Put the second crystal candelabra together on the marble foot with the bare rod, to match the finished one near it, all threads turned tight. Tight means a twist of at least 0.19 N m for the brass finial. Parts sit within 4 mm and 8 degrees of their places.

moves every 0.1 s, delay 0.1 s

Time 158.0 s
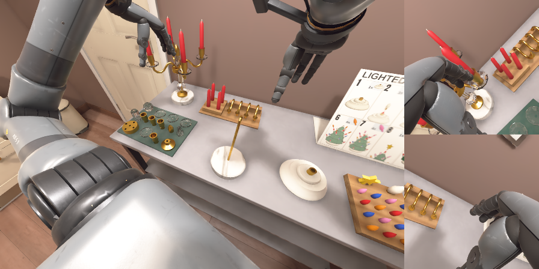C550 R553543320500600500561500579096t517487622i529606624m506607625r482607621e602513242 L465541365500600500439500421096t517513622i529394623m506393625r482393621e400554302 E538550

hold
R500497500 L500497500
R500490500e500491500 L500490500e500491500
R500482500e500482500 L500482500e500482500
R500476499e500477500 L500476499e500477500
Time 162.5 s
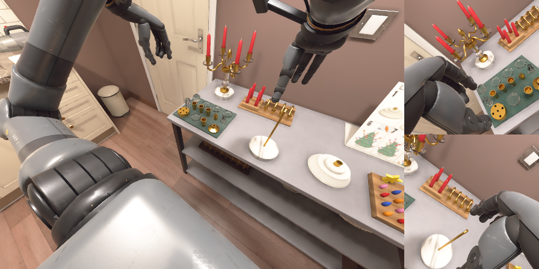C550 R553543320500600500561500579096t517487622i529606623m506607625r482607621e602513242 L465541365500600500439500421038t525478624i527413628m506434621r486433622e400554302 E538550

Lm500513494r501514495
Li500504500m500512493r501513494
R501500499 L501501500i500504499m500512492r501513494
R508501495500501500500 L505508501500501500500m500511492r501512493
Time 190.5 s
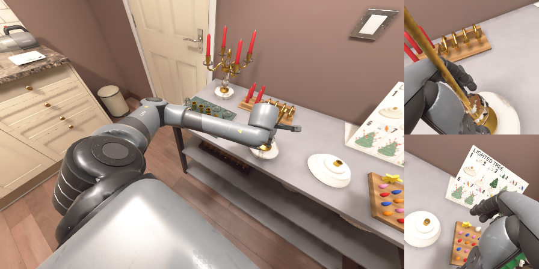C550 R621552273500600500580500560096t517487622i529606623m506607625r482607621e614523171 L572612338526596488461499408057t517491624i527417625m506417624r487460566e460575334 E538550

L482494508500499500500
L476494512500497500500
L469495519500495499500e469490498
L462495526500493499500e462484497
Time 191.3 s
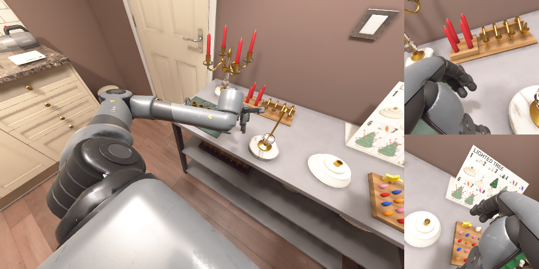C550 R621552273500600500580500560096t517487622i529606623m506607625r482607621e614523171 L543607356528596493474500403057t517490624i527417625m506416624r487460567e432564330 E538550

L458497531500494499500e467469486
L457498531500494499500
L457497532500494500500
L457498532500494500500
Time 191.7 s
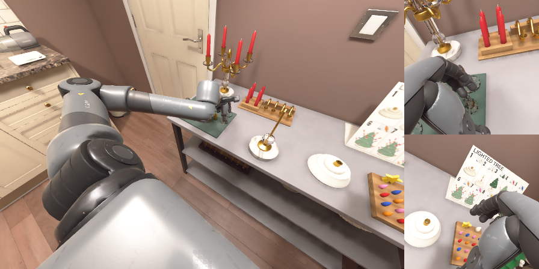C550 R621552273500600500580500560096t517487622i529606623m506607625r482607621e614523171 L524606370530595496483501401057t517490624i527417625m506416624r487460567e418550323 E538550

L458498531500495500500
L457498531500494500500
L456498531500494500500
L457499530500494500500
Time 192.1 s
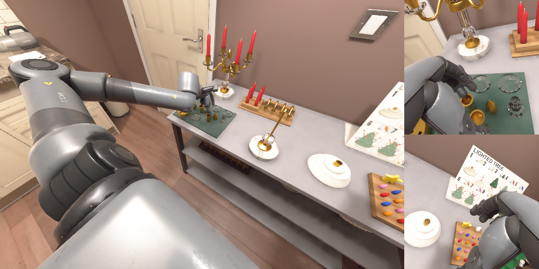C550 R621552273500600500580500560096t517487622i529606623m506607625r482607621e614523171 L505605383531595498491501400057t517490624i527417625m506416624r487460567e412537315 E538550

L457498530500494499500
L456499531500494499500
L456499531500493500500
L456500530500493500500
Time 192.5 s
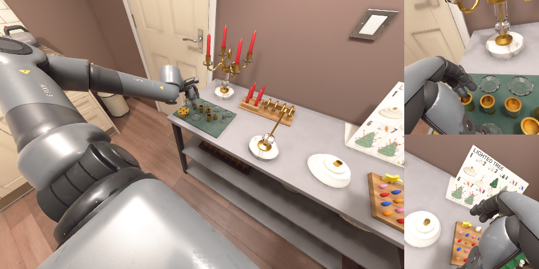C550 R621552273500600500580500560096t517487622i529606623m506607625r482607621e614523171 L486603397532595501500501400057t517490624i527417625m506416624r487460567e411527311 E538550

L459502530501493500500
L463504528501493500500
L473507522500493500500
L486509515500494500500
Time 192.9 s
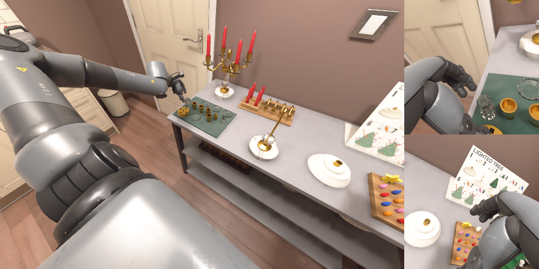C550 R621552273500600500580500560096t517487622i529606623m506607625r482607621e614523171 L470605408532595505510502401057t517490624i527417625m506416624r487460567e411528311 E538550

L495507509501496500500
L499503504
hold
hold
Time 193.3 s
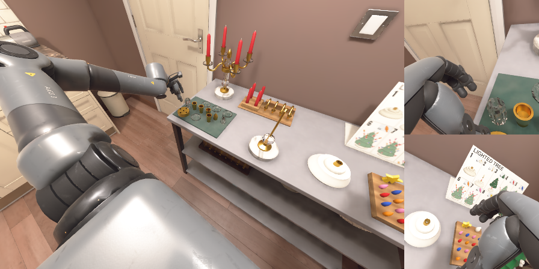C550 R621552273500600500580500560096t517487622i529606623m506607625r482607621e614523171 L469607411532595507514503401057t517490624i527417625m506416624r487460567e410530312 E538550

L500500499
hold
L504502501500503500500t500495500i500505500m500505500
L511506503500507500500
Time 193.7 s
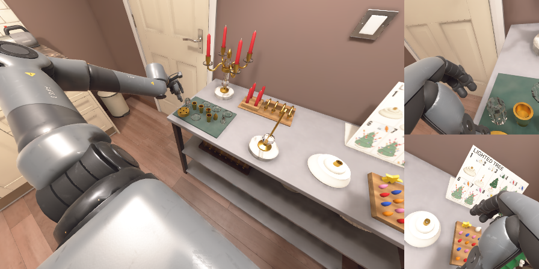C550 R621552273500600500580500560096t517487622i529606623m506607625r482607621e614523171 L469607411532595506512503401056t517490624i527417625m506417624r487460567e410531312 E538550

L517510505500511500500t500495500i500505500
L518513507500513500500t500496500i500504500m500504500
L516514506500511500500t500496500
L510515503500506500500t500498500m500501500
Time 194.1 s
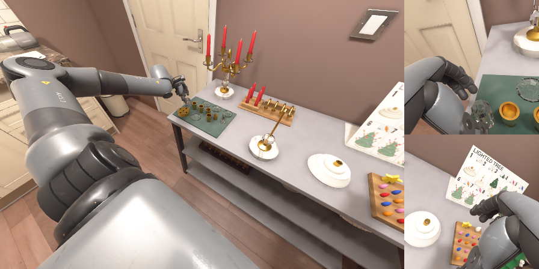C550 R621552273500600500580500560096t517487622i529606623m506607625r482607621e614523171 L476613413532595500495502400044t517484624i526423625m506423624r487460567e412541316 E538550

L504514500501503500500t500492499i500504500m500504500r500500498
L501512500t500499500i500501500m500501500r500500501
L500508500500500499500t500492499i500504499m500504499r500500499
L500504500t500502500i500499500m500499500r500500501
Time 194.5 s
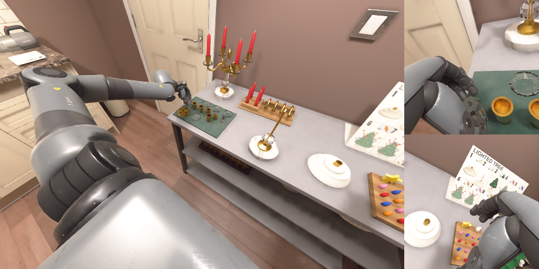C550 R621552273500600500580500560096t517487622i529606623m506607625r482607621e614523171 L477618413533595500492503400037t517480623i526426624m506425624r487460566e412545318 E538550

hold
Lm500498501
hold
Lt500496500i500505500m500504500
Lm500505500
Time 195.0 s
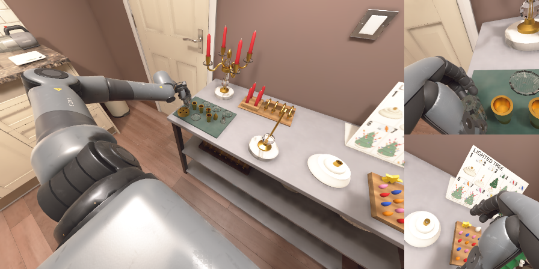C550 R621552273500600500580500560096t517487622i529606623m506607625r482607621e614523171 L477618413533594500493503400040t517481623i526425625m506424625r487460567e412545318 E538550

Lm500505500
Lt500497500i500505500m500505500
Lt500497500i500505500m500505500
Lm500499500
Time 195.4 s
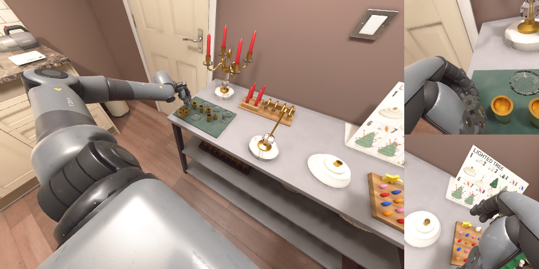C550 R621552273500600500580500560096t517487622i529606623m506607625r482607621e614523171 L477618413533594500493503400029t517477623i525432625m506430625r487460567e412545317 E538550

Lt500502500i500505500m500499500
Lt500497499i500502499m500503499
Lt500490498i500505498m500507498r500500497
Li500503499
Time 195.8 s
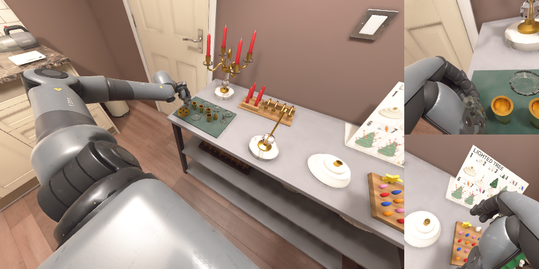C550 R621552273500600500580500560096t517487622i529606623m506607625r482607621e614523171 L477618413533594500493503400027t517477623i525434625m506431624r487460567e412545317 E538550

Lt501491499m500504499r500500497
Lt501491498i500503499r500500497
Lt501489498i500505499m500506498r500500497
Lr500500497
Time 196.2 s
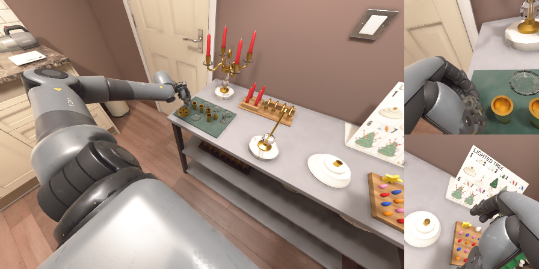C550 R621552273500600500580500560096t517487622i529606623m506607625r482607621e614523171 L477618413533594500493503400025t517475623i525434624m506432624r487460562e412545318 E538550

Lt501488498i499506499m500508498r500500497
L500497500t501487497i499507498
L500493500r500499497
L499485500t501486496m500508497
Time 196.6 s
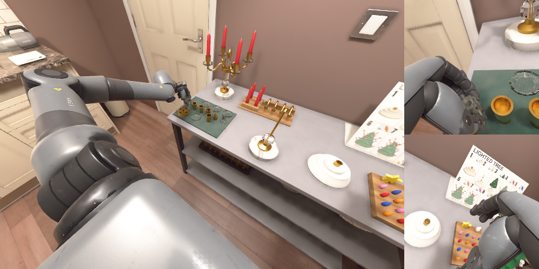C550 R621552273500600500580500560096t517487622i529606623m506607625r482607621e614523171 L477618413533594500493502400024t517475623i525435624m506432625r487460559e412544317 E538550

L497474499500502500500t501485496
L498467495500504500500t501484496i499507498m500509497r500499499
L500466489500506501500t501483495i499508498m500510497
L508469482500507501500r500499499
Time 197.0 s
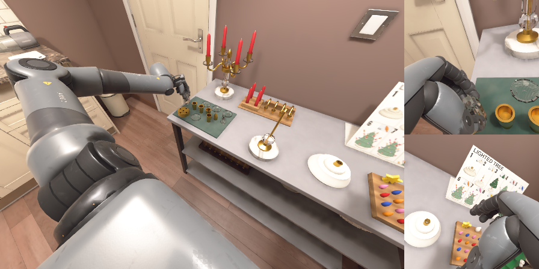C550 R621552273500600500580500560096t517487622i529606623m506607625r482607621e614523171 L477606412533594499489503401024t517474623i525435624m506432625r487458557e411535314 E538550

L520472475500507500500
L530476471500507500500
L535479469499506500500
L538480468499505500500
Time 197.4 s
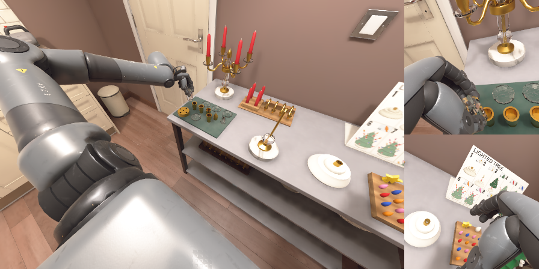C550 R621552273500600500580500560096t517487622i529606623m506607625r482607621e614523171 L487595401532595496479503402024t517474623i525435624m506432625r486458556e411526311 E538550

L539482469500504500500
L540482470500504500500
L540482469500504499500
L540481469500504499500
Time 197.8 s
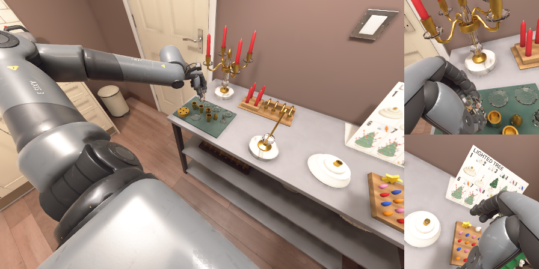C550 R621552273500600500580500560096t517487622i529606623m506607625r482607621e614523171 L504587387532595494473502404024t517474623i525435624m506432625r486458556e412527312 E538550

L540482469500503500500e507516514
L540481469500503500500e510519517
L539480470500503500500
L539480469500503500500
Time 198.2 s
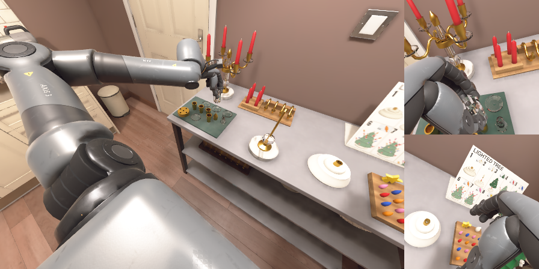C550 R621552273500600500580500560096t517487622i529606623m506607625r482607621e614523171 L522580374532595492469502405024t517474623i525435624m506432625r486458556e416536319 E538550

L539479469500503500500
L539479469500503500500
L538479470
L538478469501502500500
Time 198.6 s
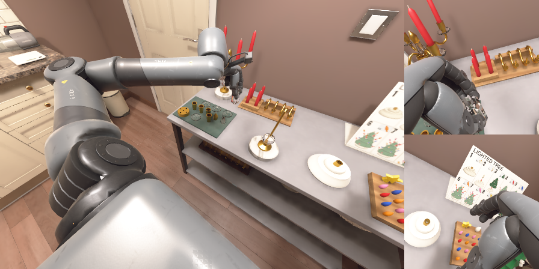C550 R621552273500600500580500560096t517487622i529606623m506607625r482607621e614523171 L539571361531594490465502406024t517474623i525435624m506432625r486458556e429546330 E538550

L537478469
L536478469500502500500
L534478471
L529481475
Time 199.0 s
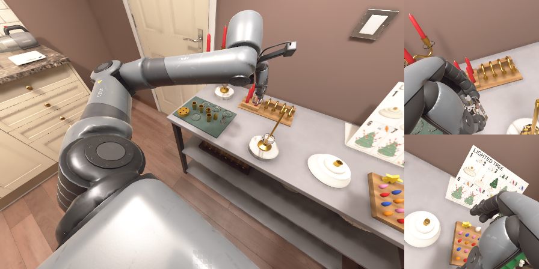C550 R621552273500600500580500560096t517487622i529606623m506607625r482607621e614523171 L555562348531595490463502407024t517474623i525435624m506432625r486458556e448548337 E538550

L521486482501501499500
L512492489
L504496495
Le499496500
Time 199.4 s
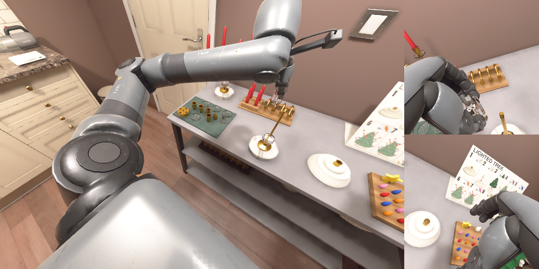C550 R621552273500600500580500560096t517487622i529606623m506607625r482607621e614523171 L564557341531594490462503407024t517474623i525435624m506432625r486458556e456547339 E538550

hold
hold
L508501497499500501500
L517501494499501502500
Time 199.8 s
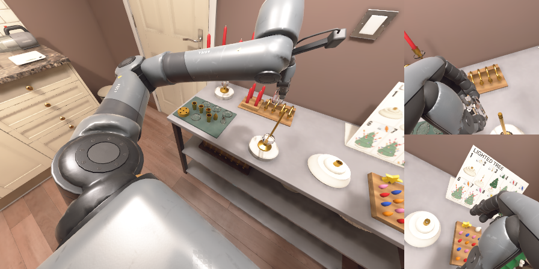C550 R621552273500600500580500560096t517487622i529606623m506607625r482607621e614523171 L564557341531594490462503407024t517474623i525435624m506432625r486458556e457546339 E538550

L521502492499501503500
L520503492
L512504494
L504506497500500500500
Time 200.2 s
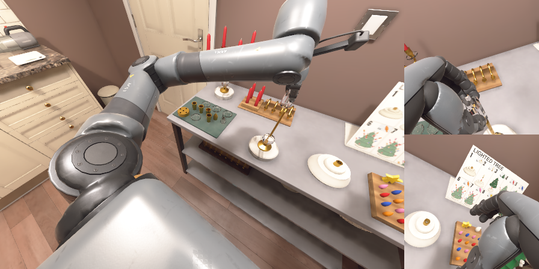C550 R621552273500600500580500560096t517487622i529606623m506607625r482607621e613523171 L572558338528595488461500408024t517474623i525435624m506432625r486458556e466547339 E538550

L500507500m500511496
L499507500
L500508500
hold
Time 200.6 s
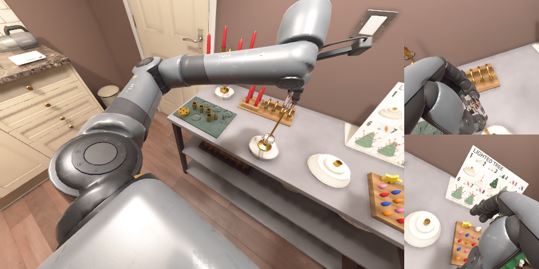C550 R621552273500600500580500560096t517487622i529606623m506607625r482607621e614523172 L573559338529595489462501408023t518474623i525435624m506432625r486458556e467547340 E538550

L500507500
hold
L500506500
L500502500
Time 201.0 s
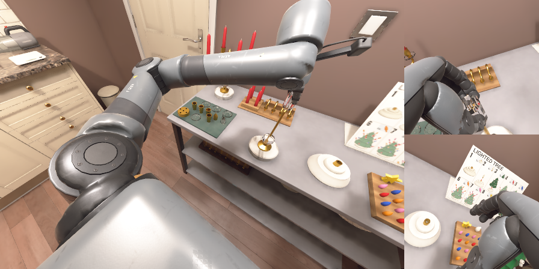C550 R621552273500600500580500560096t517487622i529606623m506607625r482607621e614523171 L573559338529595489462501408023t518474623i525435624m506433625r486458556e467547340 E538550

L499498500t499484496
L495495502
L490494505
L485494506
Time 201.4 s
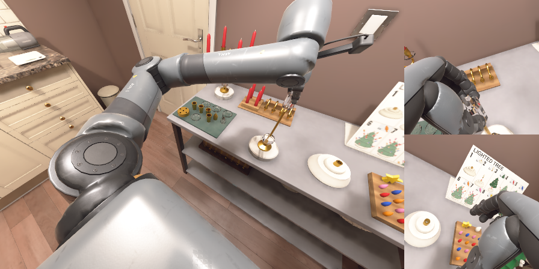C550 R621552273500600500580500560096t517487622i529606623m506607625r482607621e614523171 L571558338528595488461500408024t516475623i525436624m506432625r486458556e465546339 E538550

L482496507
L483497507
L486498506
L492499503
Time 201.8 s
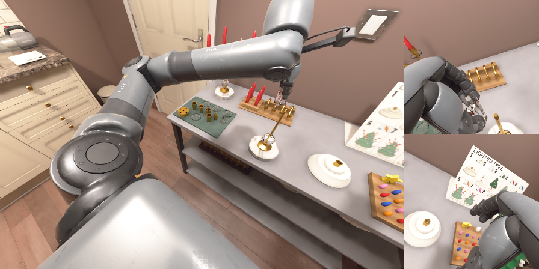C550 R621552273500600500580500560096t517487622i529606623m506607625r482607621e614523171 L565557341528595488461500408024t516475623i525436624m506432625r486458556e458546339 E538550

Lt502483496i500506499m500511496
L500499500500500501500
hold
hold
